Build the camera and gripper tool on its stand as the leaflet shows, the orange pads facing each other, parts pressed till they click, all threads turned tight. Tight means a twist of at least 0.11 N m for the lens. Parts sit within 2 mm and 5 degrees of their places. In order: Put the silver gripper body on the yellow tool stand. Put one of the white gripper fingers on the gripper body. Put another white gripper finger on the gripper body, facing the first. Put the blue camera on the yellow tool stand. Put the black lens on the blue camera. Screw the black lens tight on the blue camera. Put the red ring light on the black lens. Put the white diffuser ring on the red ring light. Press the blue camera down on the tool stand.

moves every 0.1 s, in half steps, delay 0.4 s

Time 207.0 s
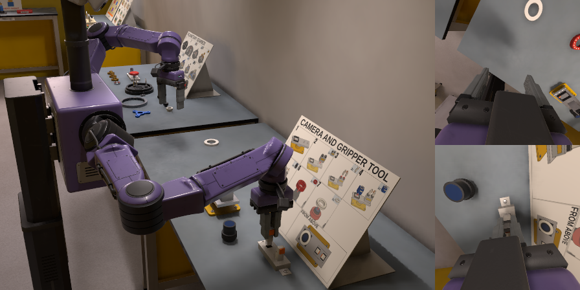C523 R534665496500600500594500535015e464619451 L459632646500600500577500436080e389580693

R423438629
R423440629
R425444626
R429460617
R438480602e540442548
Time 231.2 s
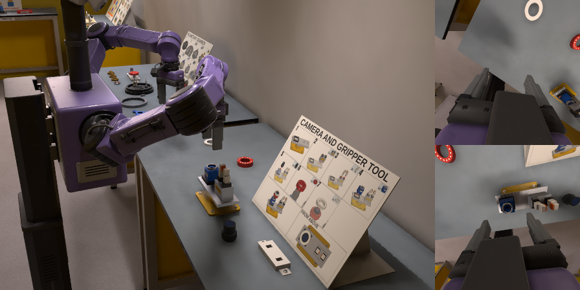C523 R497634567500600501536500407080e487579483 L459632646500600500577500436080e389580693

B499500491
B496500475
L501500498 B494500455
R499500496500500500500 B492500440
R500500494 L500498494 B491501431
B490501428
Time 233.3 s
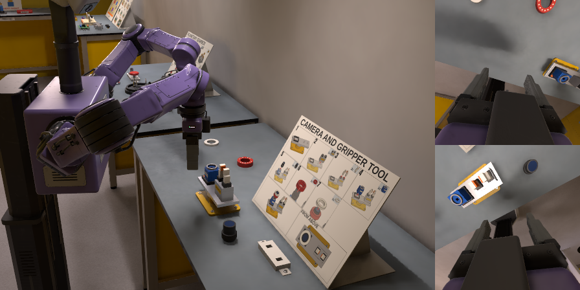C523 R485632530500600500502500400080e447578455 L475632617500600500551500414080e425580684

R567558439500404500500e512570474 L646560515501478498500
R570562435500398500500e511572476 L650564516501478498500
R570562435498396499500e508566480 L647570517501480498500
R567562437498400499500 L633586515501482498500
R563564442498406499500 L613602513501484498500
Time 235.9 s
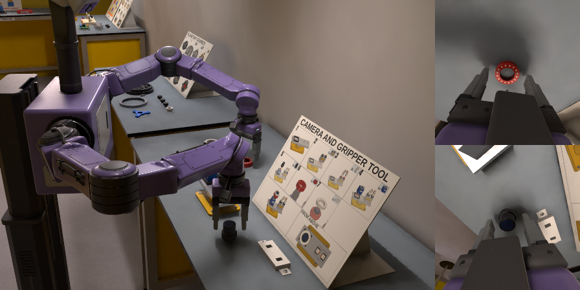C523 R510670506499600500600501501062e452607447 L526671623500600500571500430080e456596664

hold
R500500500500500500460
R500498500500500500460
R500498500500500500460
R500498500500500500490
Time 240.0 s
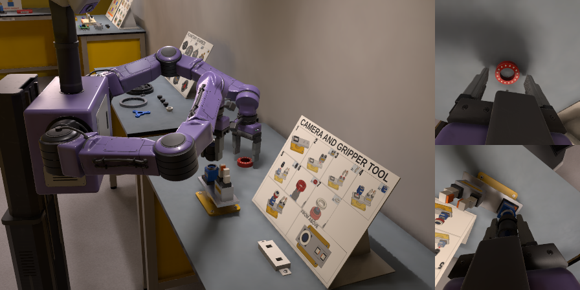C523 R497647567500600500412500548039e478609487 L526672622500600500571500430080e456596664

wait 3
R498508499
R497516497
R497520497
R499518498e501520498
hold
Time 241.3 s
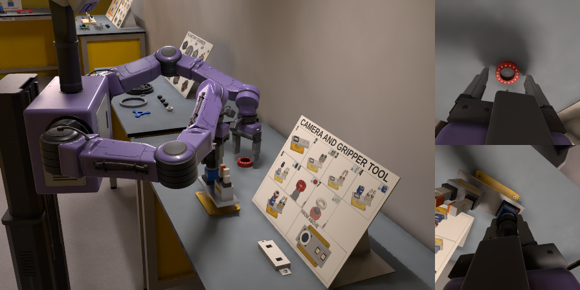C523 R497652567500600500412500548039e478613486 L526672623500600500571500430080e456596664

R500504500500552500500
R500504500500592500500e497468495
R500504500500622500500
R500504500500640500500e493450494
R501504498500648500500
R501504498500648500500e491444502
R501504498499648502500
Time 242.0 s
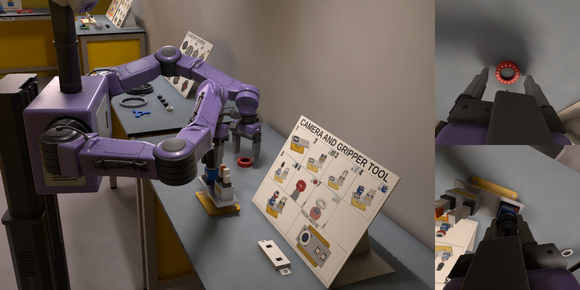C523 R497652567500600500426500567040e478610486 L526671623500600500571500430080e456596664

R501504498499648502500e489448503
R501502498499650502500
R501502498499650502500e486448506
R499502496500650500500
R499502496498648499500e482446511
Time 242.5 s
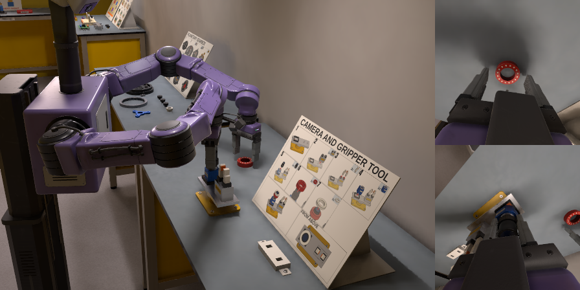C523 R497652567501600500521500598040e476599485 L526671623500600500571500430080e456596664

R499504496498648501500
R499504498499648502500e480446519
R499502498499650502500
R499502498500650500500e475446522
R499502498500650500500
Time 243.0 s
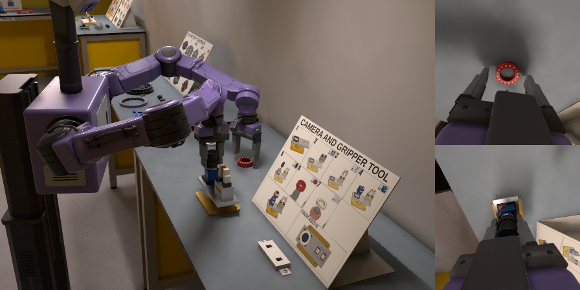C523 R497652567501600500599499516040e472585487 L526672623500600500571500430080e456596664

R499502498500648500500e470448529
R497502497500648500500
R497502497499648502500e463448539
R497502497499648502500
R499504498499648502500e460452549
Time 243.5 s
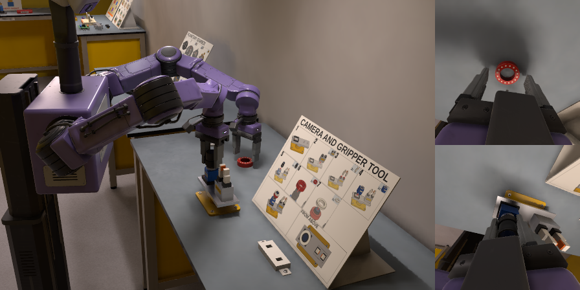C523 R497652567500600500568500427040e468575491 L526672623500600500571500430080e456596664

R498504499498648499500
R498502499498650499500e456456556
R498502499498650499500
R499502498500650500500
R499502498500644500500
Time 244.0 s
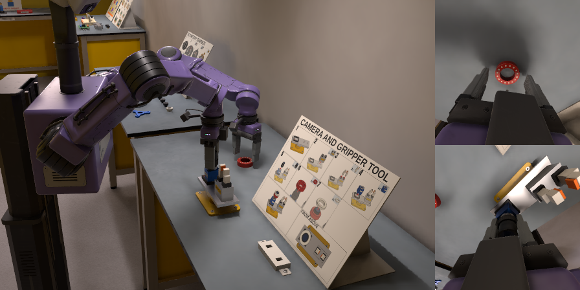C523 R497652567500600501468501405040e460564499 L526672623500600500571500430080e456596664

R498502499498624499500
R498502499498596499512e459484561
R498502499498558499500
R501502498500528500500
hold
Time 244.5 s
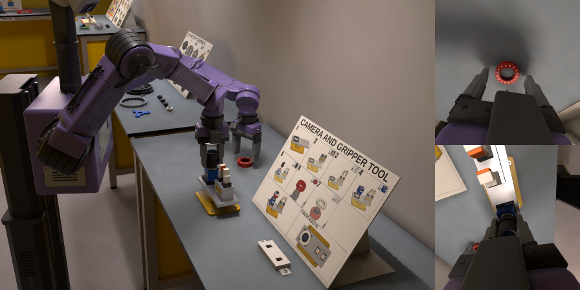C523 R497652567500600501401500485040e449555511 L526672623500600500571500430080e456596664

R501500498500498500500
R500500500500476500500
R498500501500448500500
R499500502500410500500
R500500500500380500500e541518448
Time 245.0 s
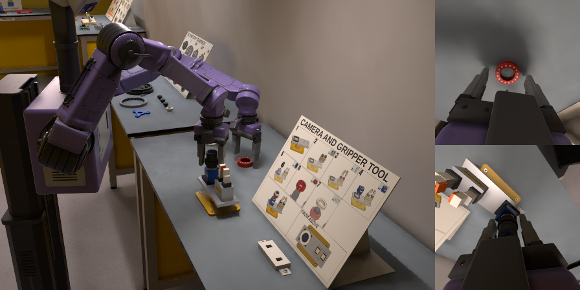C523 R497653566500600500404500529052e444553519 L526672623500600500571500430080e456596664

R501500498500362500500
R501500498500356500500e551532436
R500500500500354500500
R500500500500354500500e549542442
R500498500500354500500
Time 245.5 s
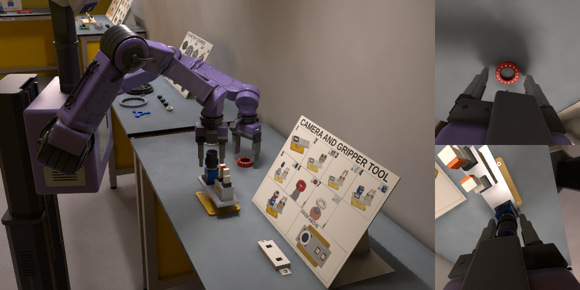C523 R497653567500600500401500486052e448554514 L526671623500600500571500430080e456596664

R500500500500354500500e547550449
R500500500500354500500
R500500500500354500500e542556458
R500500500500354500500
R500500500498354499500e537558467
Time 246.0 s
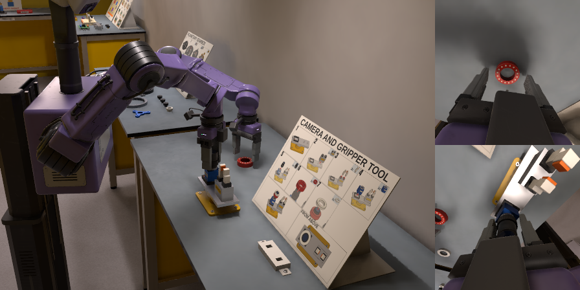C523 R497652566500600500475500403052e460563499 L526672623500600500571500430080e456596664

R500500500498354499500
R500500500498354499500e531558474
R500500500500356500500
R500500500500354500500e525560478
R500500500500354500500
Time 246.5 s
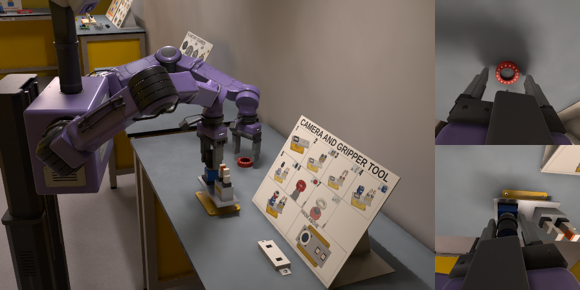C523 R497652566500600500574500433052e468575491 L526671623500600500571500430080e456596664

R500500500500354500500e521558485
R500500500500354500500
R498500499500354500500e517558491
R500500500500354500500
R500500500500354500500e516560496
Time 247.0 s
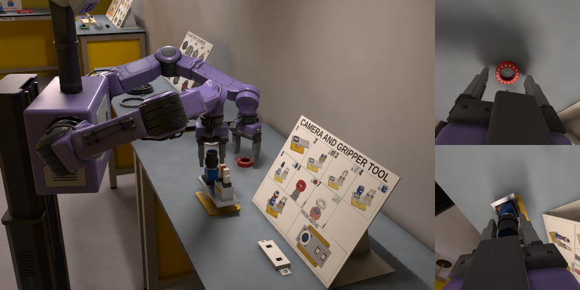C523 R497652566500600500597500523052e472585487 L526672623500600500571500430080e456596664

R500500500500354500500
R500500500500354500500e512556502
R500500500500354500500e510554503
R498500499500354500500
R498500499500354500500e506558502
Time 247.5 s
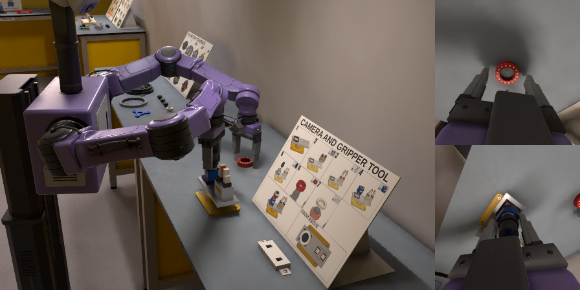C523 R497652566500600500526500596052e475596485 L526672623500600500571500430080e456596664

R498500499501354498500
R499500502500354500500e505562510 Le499502502
R499500502500358500500
R499502502500378500500
R500502500500406500496e500538508
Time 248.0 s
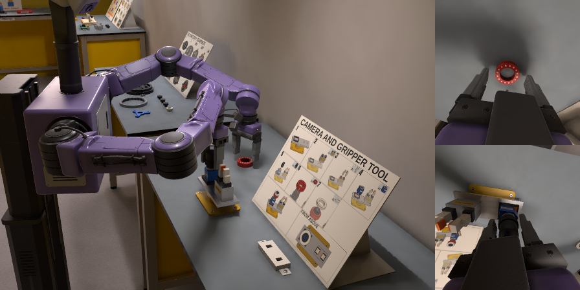C523 R497652566500600500421500561052e478611486 L526672623500600500571500430080e456596664

R501500498500444500500
R500500500500474500496
R500500500
R499500502500498500496
hold
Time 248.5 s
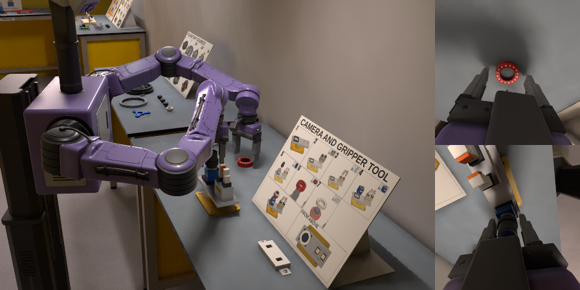C523 R497652567500600500402500480047e478619488 L526672623500600500571500430080e456596664

R498498499500500500496
hold
R498498499500500500496
hold
R498498499500500500505
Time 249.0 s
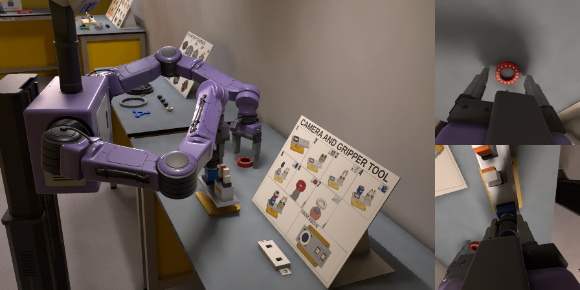C523 R497652567500600500405500468040e478621488 L526672623500600500571500430080e456596664

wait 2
R498498499500524500500
R498498499500552500500
R498498499500592500500e500464492
R498500499500620500500
R498500499500640500500e497448489
R500500500498646499500
R500500500498646499500e495444494
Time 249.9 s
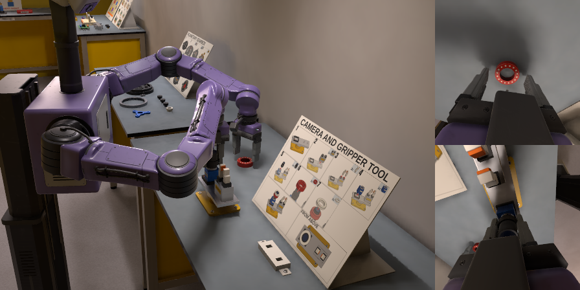C523 R497652567500600500402500479039e478619488 L527672623500600500571500430080e456596664

R500500500500646500500
R501500498500646500500e493448496
R501498498500646500500
R501498498500646500500e489446501
R501500498500646500500
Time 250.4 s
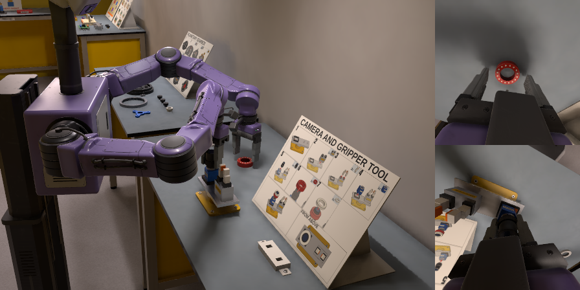C523 R497652567500600500427500568039e477608486 L526672622500600500571500430080e456597664

R501500498500646500500e488448507
R501500498500646500500
R501500498500646500500e484446510
R501500498500648500500
R499500496499648502500e481446515
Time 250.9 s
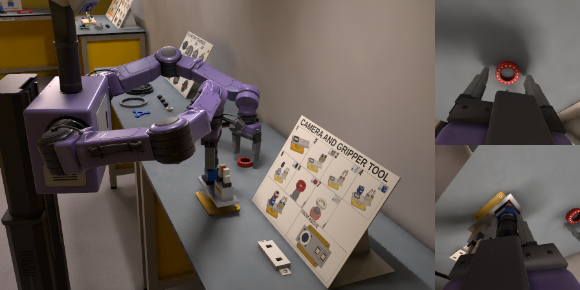C523 R497652567500600500525500597039e476596485 L526672623500600500571500430080e456596664

R499500496499646502500
R499500496499646502500e477448520
R499498496498646499500
R499498498498646499500e473446527
R499498498498646499500
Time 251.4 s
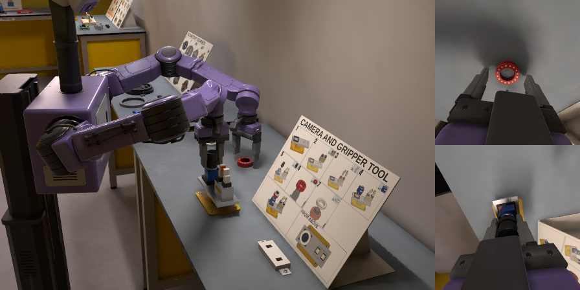C523 R497653567500600500599500513039e471582488 L526672623500600500571500430080e456596664

R499500498500646500500e467448532
R499500498500646500500
R499500498500646500500e461448538
R499500498500646500500
R501500498500646500500e458454548
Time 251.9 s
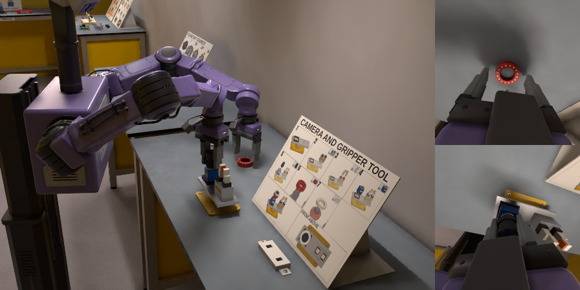C523 R497653567500600500558500419039e465570494 L526671623500600500571500430080e456596664

R501500498500646500500
R501500498498646499500e454460557
R499500498498646499500
R499500496498646499500e451468560
R499500496498642499500
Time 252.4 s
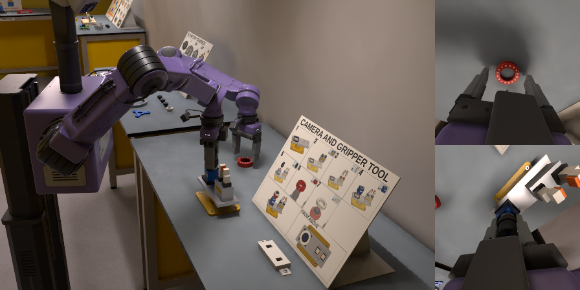C523 R497653567500600501466500406039e458562501 L526672623500600500571500430080e456596664

R499500496498622499500
R499500496498596499513
R499500496498558499500
hold
hold
